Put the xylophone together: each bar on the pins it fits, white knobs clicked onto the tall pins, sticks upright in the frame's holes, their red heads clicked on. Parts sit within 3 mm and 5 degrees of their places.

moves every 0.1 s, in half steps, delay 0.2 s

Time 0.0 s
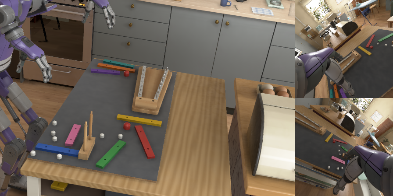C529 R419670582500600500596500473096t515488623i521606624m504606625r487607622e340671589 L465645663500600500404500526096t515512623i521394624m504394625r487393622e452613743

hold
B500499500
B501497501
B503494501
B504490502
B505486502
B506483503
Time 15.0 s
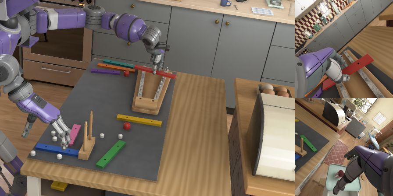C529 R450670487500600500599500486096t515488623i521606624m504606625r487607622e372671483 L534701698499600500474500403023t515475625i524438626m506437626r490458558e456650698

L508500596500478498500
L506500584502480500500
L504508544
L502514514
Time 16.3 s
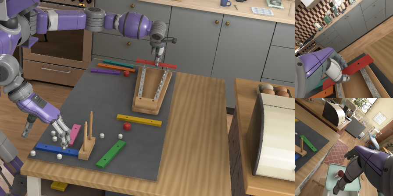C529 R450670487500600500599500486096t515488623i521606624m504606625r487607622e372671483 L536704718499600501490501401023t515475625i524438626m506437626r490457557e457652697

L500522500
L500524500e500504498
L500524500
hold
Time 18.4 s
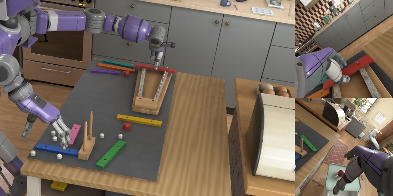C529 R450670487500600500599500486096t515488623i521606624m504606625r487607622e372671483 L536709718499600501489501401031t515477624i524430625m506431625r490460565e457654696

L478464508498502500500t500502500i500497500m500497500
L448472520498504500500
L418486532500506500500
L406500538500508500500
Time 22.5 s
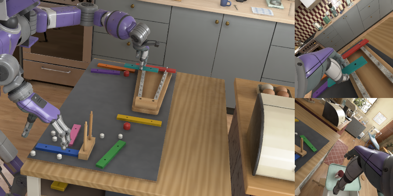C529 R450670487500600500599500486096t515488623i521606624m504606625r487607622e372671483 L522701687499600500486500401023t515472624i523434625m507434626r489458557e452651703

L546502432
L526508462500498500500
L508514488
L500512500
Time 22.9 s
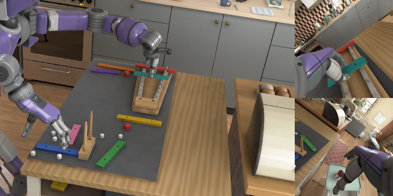C529 R450670487500600500599500486096t515488623i521606624m504606625r487607622e372671483 L530702676499600500488500401023t515472624i523434625m507434626r489458557e462651689

hold
hold
L500502502500502500500
hold
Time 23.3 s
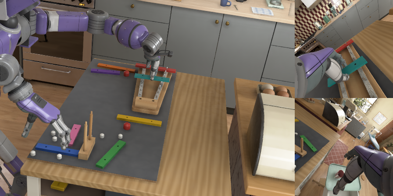C529 R450670487500600500599500486096t515488623i521606624m504606625r487607622e372671483 L530703676500600500488500401023t515472624i523434625m507434626r489458557e462652689

L500502502500502500500
L502502500
L500512500
L500522500
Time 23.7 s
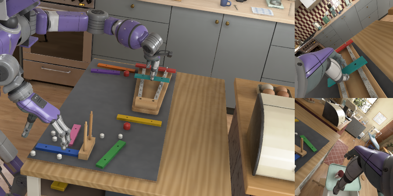C529 R450670487500600500599500486096t515488623i521606624m504606625r487607622e372671483 L530704676500600500487500401023t515472624i523434625m507434626r489458557e462652689

L500524500
L500522500
L500514500
hold
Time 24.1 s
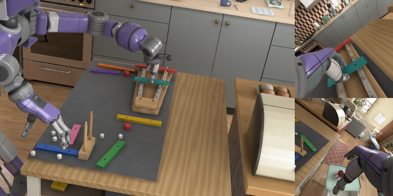C529 R450670487500600500599500486096t515488623i521606624m504606625r487607622e372671483 L530709676500600500487500401023t515472624i523434625m507434626r489458557e462655689

hold
Lt500494499i500503500
Lt500498500i500501500m500501500
Lt500501500i500499500m500499500
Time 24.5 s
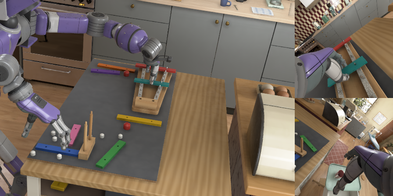C529 R450670487500600500599500486096t515488623i521606624m504606625r487607622e372671483 L530709676500600500487500401023t515472624i524434626m507434626r489458557e462655689

Lt500501500m500498500
Lt500502500i500498500m500498500
Lt500502500i500497500m500498500
Li500498500m500498500r500500501
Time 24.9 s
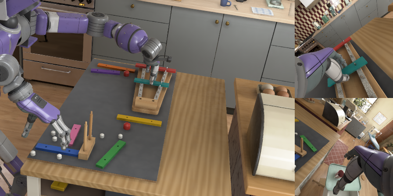C529 R450670487500600500599500486096t515488623i521606624m504606625r487607622e372671483 L530709676500600500487500401028t515474625i524432626m507432626r489458557e462655689

Lr500501504
Lr500501505
Lr501501505
L500496498r501501505
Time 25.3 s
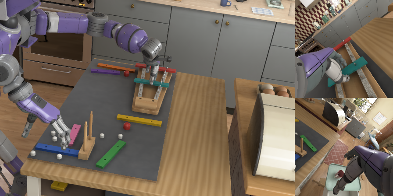C529 R450670487500600500599500486096t515488623i521606624m504606625r487607622e372671483 L530709676500600500487500401030t515476625i524430626m507430626r489459561e462655689

L498478490
L496462474t500502500i500499500m500499500
L490468442t500503500i500497500m500497500
L484480410e520482458
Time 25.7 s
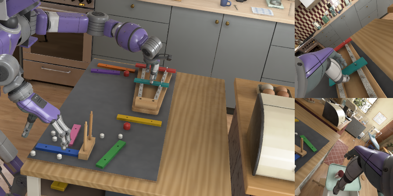C529 R450670487500600500599500486096t515488623i521606624m504606625r487607622e372671483 L530705673500600500487500401031t514476625i524430626m507430626r490460566e462653688

L484492396e524470444
L482496392e524464436
L482500394e522464430
L482500396e518462424
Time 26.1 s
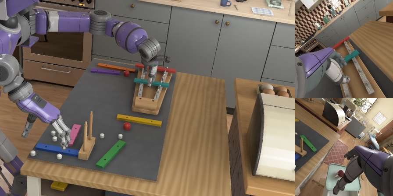C529 R450670487500600500599500486096t515488623i521606624m504606625r487607622e372671483 L525702649500600500487500401036t514479625i524428626m507427626r490460566e467648677

L482500396e514462416
L482500396500498500500e508464410
L482500398e504478408
L484502396e500500408
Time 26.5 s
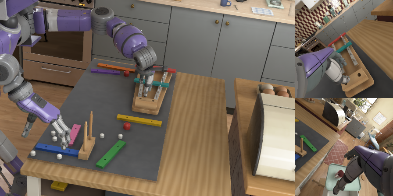C529 R450670487500600500599500486096t515488623i521606624m504606625r487607622e372671483 L522703629500600501488501401036t514479625i524428626m507427626r490460566e470640659

L484516398e496518408
L484534408e492530414
L490544442
L496546474
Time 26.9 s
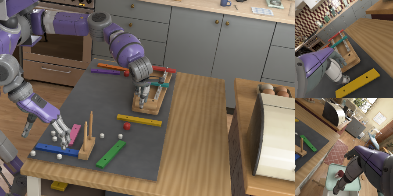C529 R450670487500600500599500486096t515488623i521606624m504606625r487607622e372671483 L518706608500600501488501401036t514479625i524428626m507427626r490460566e469643639

L500528494
L500510500
hold
hold
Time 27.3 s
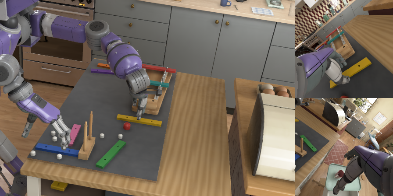C529 R450670487500600500599500486096t515488623i521606624m504606625r487607622e372671483 L518712604500600500488500401036t514479625i524428626m507427626r490460566e469647635

L502512500498500500500
L502524502t501496500i500504500m500504500
L500528502t501493500i500506500m500506500
L500524502i500506500m500507500
L500512500t500494500i500507500m500507500
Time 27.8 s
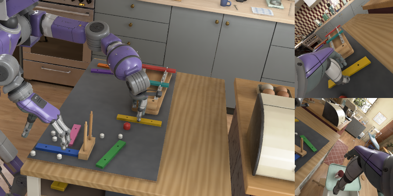C529 R450670487500600500599500486096t515488623i521606624m504606625r487607622e372671483 L518716605500600500488499401032t515477625i524430626m507429626r490460566e469650635

L500504500t500500499i500504500m500504500
Lt500495498i500502499m499502498
Lt501490498i499503499m499503498r500500497
Lt501490498i499502499
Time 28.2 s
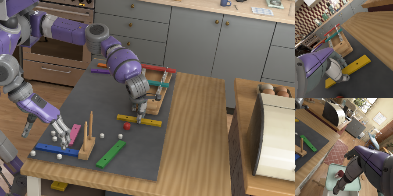C529 R450670487500600500599500486096t515488623i521606624m504606625r487607622e372671483 L518718605500600500488500401024t515474624i524435626m507435626r490460566e469650635

Li499503499m500503499r500500497
L500496500i500504499r500500497
L502476502
L502450506r500500497
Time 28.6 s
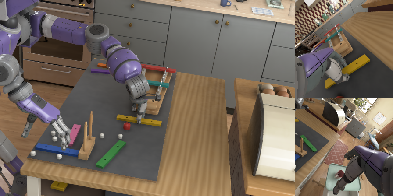C529 R450670487500600500599500486096t515488623i521606624m504606625r487607622e372671483 L518718605500600500488500401023t515472624i523434626m506434626r490460562e469650635

L504430526
L508426548e506446552
L512444574r500499499e504450570
L514472590
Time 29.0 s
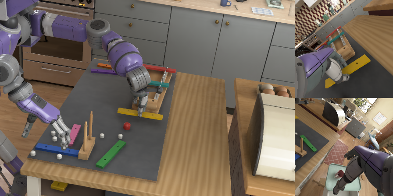C529 R450670487500600500599500486096t515488623i521606624m504606625r487607622e372671483 L519706608500600500488500401023t515472624i524434626m506434626r490460559e470642642

L516490598
L516498604r499499499
L516500604
L516500600e488490570
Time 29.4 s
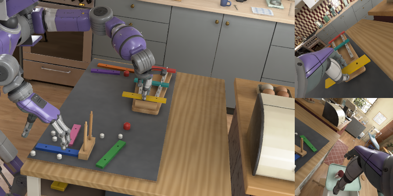C529 R450670487500600500599500486096t515488623i521606624m504606625r487607622e372671483 L522701628500600499488499401023t515472624i524434626m506434626r490459558e470638660

L516500600
L516500600
L516502602
L516500604e478496558
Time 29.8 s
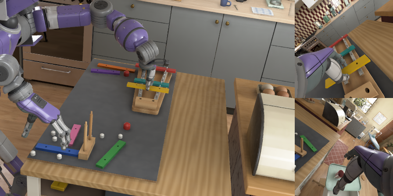C529 R450670487500600500599500486096t515488623i521606624m504606625r487607622e372671483 L526701653500600499488499401023t515472624i524434626m506434626r489458557e467637675

L516500602
L516500602
L516502602
L516500600
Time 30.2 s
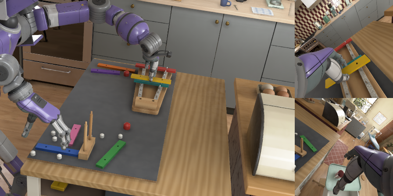C529 R450670487500600500599500486096t515488623i521606624m504606625r487607622e372671483 L529701673500600499488499401023t515472624i524434626m506434626r489458557e462637687

L514500590e482504530
L512500574e488502520
L508508544e494504510
L502516514500502500500e498506504
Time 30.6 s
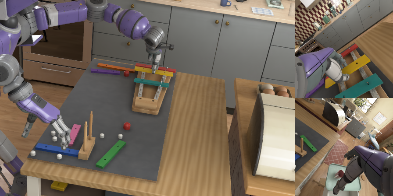C529 R450670487500600500599500486096t515488623i521606624m504606625r487607622e372671483 L532701693500600499488499401023t515472624i524434626m506434626r489458557e459638693

L500510500
hold
hold
hold
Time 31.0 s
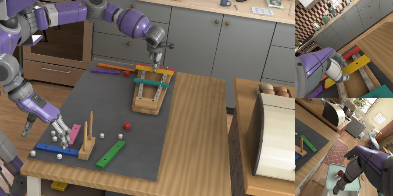C529 R450670487500600500599500486096t515488623i521606624m504606625r487607622e372671483 L533703697499600499487499401023t515472624i524434626m506434626r489458557e459639694

hold
L498502498
hold
L498504500
L500512500
